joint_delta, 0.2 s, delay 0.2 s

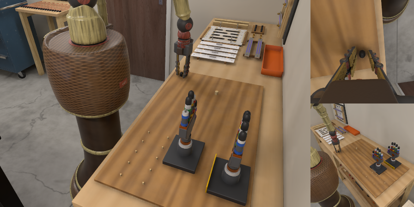R joints -47 27 48 89 -1 16 143, 359 358 34, 0 -1 -100, -100 9 0, 34. Torso joints 416. Base. Camera 783 -794 693, -37 72 -58, 89 46 0

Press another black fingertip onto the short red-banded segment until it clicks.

R500500500500500500500480 B500500500
